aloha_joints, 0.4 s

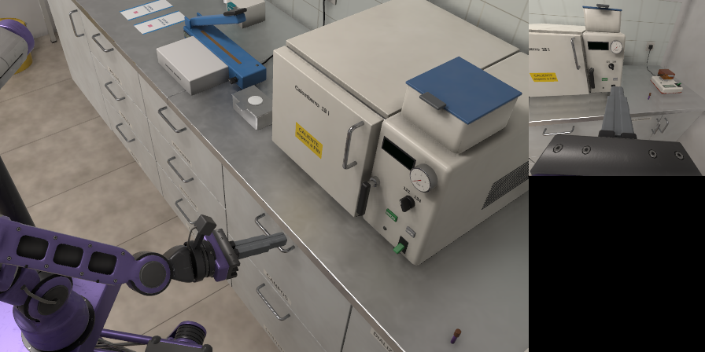R joints -62 -23 -60 133 104 26 48, 497 86 1190, 79 58 -21, 58 -81 -3, 0. Torso joints 62. Camera 573 -489 1948, -12 69 -71, 98 17 0
[-1.080, -0.396, -1.056, 2.316, 1.816, 0.458, 0.833, 0.00, 0.062]

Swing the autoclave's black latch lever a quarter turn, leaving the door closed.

[-1.195, -0.145, -1.167, 2.278, 1.981, 0.624, 0.782, 0.00, 0.062]
